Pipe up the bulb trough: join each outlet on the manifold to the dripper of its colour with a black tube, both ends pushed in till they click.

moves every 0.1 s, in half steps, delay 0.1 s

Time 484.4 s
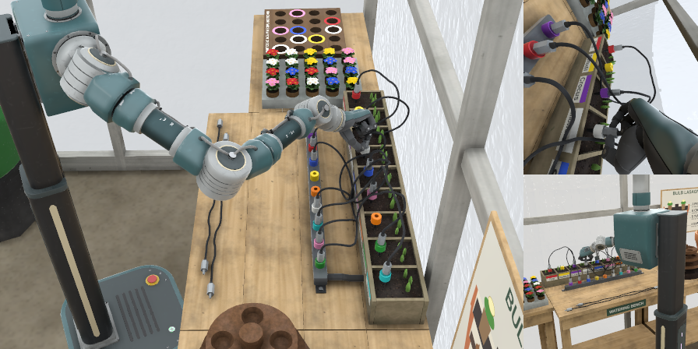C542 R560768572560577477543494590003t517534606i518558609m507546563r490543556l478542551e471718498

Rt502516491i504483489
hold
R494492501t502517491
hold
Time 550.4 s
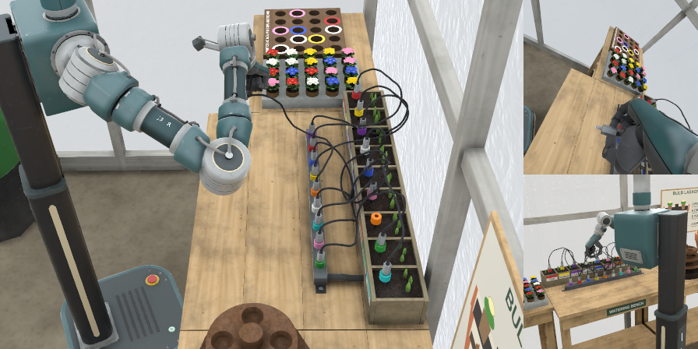C542 R483737584498597476532523592002t517535605i519558607m507545562r490543556l478542551e472715498

R563464421483490480500t503513492i503486492
R560484417485490479500t502509495i502490495m500501499r500501499l500500499
R555502414487490479500t502507496i502492497
R551516413487490479500
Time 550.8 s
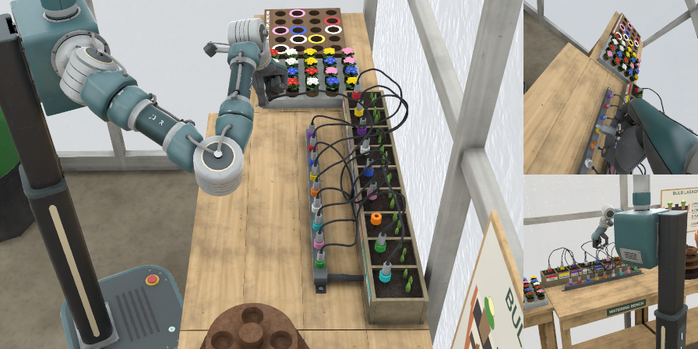C542 R497731566514593465529530591002t518534606i518558608m507545562r490544555l478542550e470706488

R543526415487492479500i501492496m500500501
R538530421488492478500
R542530426490492478500
R549530430490494478500
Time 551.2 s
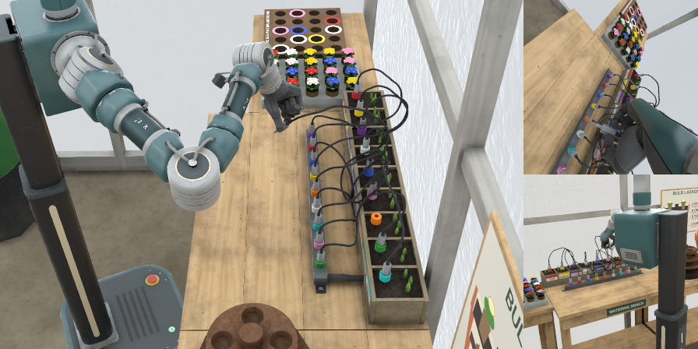C542 R507735550528587459528533590003t519534606i518558608m507546562r490544555l478542550e459701474

R556528435492494477500
R559528438494496477500t500507496r500499501l501500501
R558526441494498477500t500509495i502490494m500499500
R556526443494498475500t501511494i503488493
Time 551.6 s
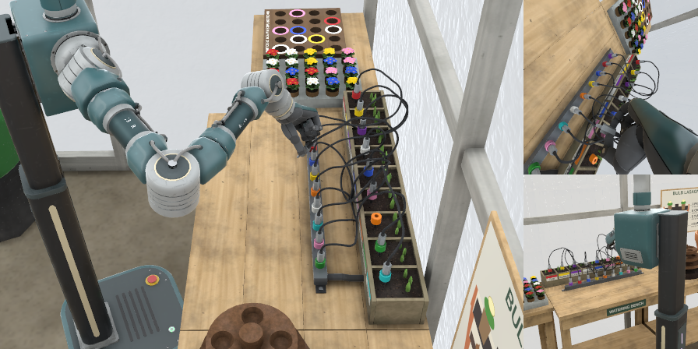C542 R521742534545577456530534589003t519534606i518558608m507546563r490543555l478542550e451695466

R557524445496498474500t501513493i503486492
R553522448496500474500t501511494i501488493
R550520451496500474500t502513493i499486492
R545522456498502474500t503515491i503485491
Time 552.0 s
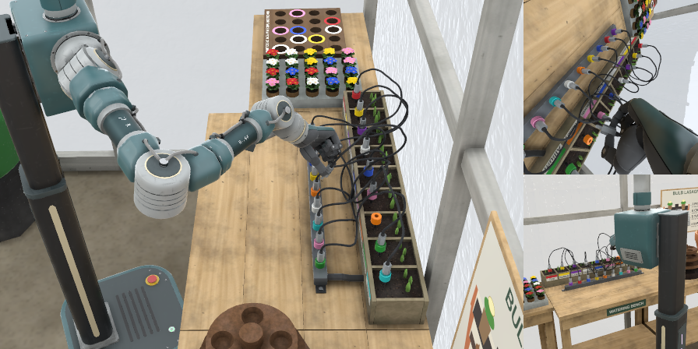C542 R533747522559566453535531588002t518534606i518558607m507545563r490543556l478542551e446692462

R542520461498504474500t502514492i503486492
R539518466498504474500t502515492i503485492
R537516473500506473500t501511494i502489494r500500499
R532514480500508473500t501508496i502491496m500501499
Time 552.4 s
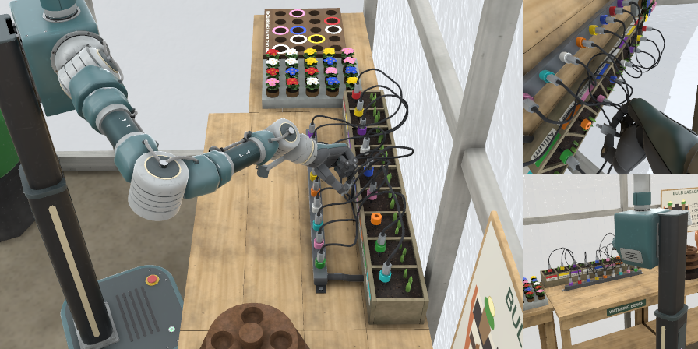C542 R542750514567555451542526587002t519534605i518558607m507545563r490543556l478542551e445692461

R527514485500508473500
R525512486498510474500t500507496i501492496
R522512490498510474500i501492496e507534513
R519510495500512473500m500499501e508536515
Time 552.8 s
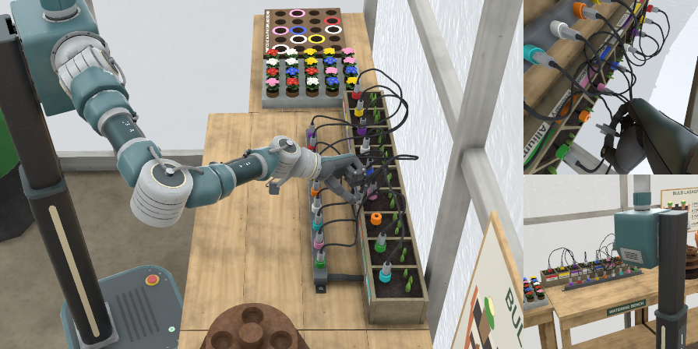C542 R549753509574540446552517584003t519534606i518558608m507546562r490543555l478542551e445698463

R518508500503512479500
R516508500504514484500
R518506498505514488500
R516508498508514492500
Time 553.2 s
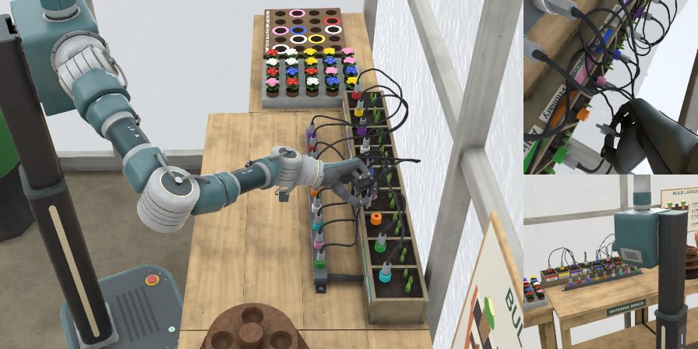C542 R553756509574531440561507579002t519534606i518558608m507545563r490543555l478542551e447705466

R515508501509514494500
R513506501509514494500
R513506503511514493500
R513506501511514495500
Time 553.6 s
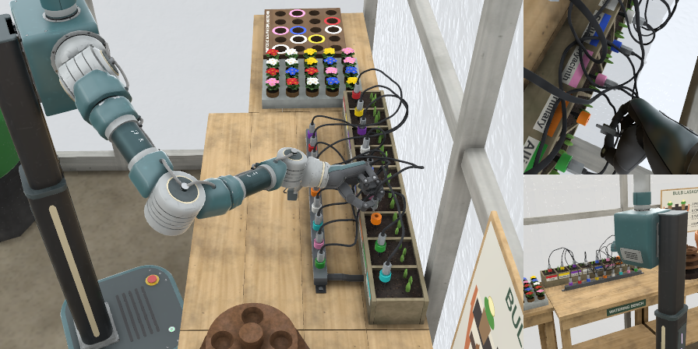C542 R557758508569532435569499572002t519534606i518558608m507545563r490543555l478542551e449712470

R506504501
R500498500502504500500
hold
hold
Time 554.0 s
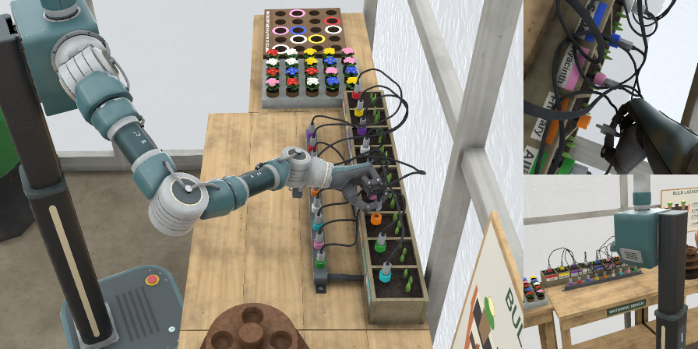C542 R558759508565534432573495568002t519534606i518558608m507545563r490543555l478542551e450715472

R499498502
hold
R498504500499500502500
R498512500496500509500
R498516500495500512500
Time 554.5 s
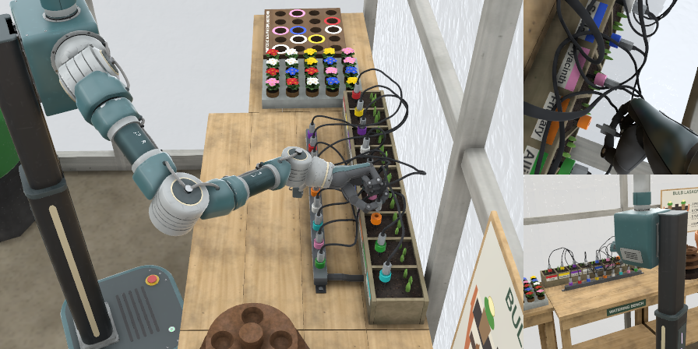C542 R559759508565534432573497568002t519534606i518558608m507545563r490543555l478542551e450716473

R498514500t500509496i502490495
R496510501
R496508501
R498508500
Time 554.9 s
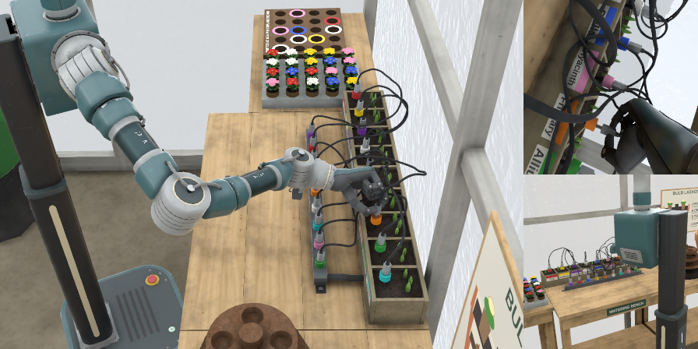C542 R558762508563536432573502568002t518534606i519558608m507545563r490543555l478542551e451716474

R498510500
R496510501t501511495i502488494
Rt502513493i502486492
Rt502515492i502484491
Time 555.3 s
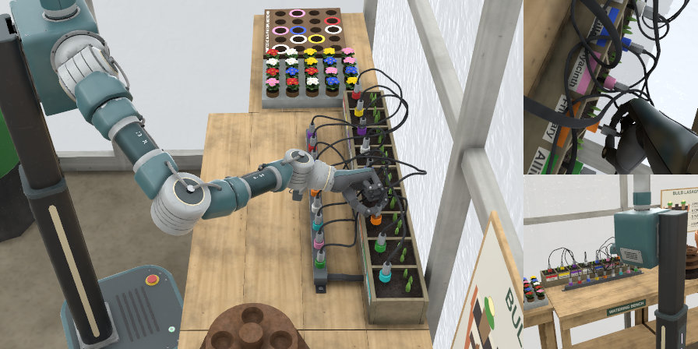C542 R559763508564536432573501568002t517534606i520558608m507545563r490543555l478542551e451717474

Rt502516491i501483490
Rt503518490i502481488
Rt503519489
hold
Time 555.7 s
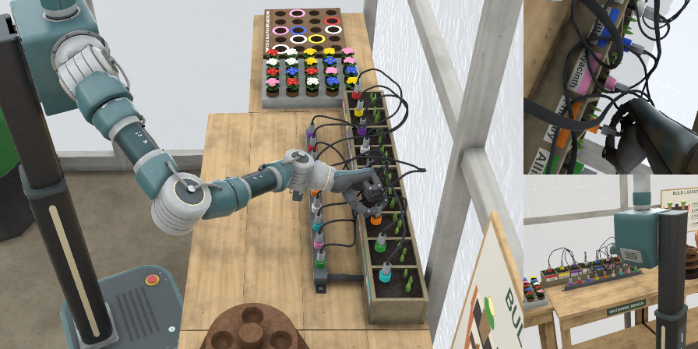C542 R559764508564536432573501568002t517535606i519558608m507545563r490543555l478542551e451717474

R496502499503500505500t503518490
R496502499514500515500t503517490i504482489
R494502499524500521500t503516491i504483490
R494502501527500524500
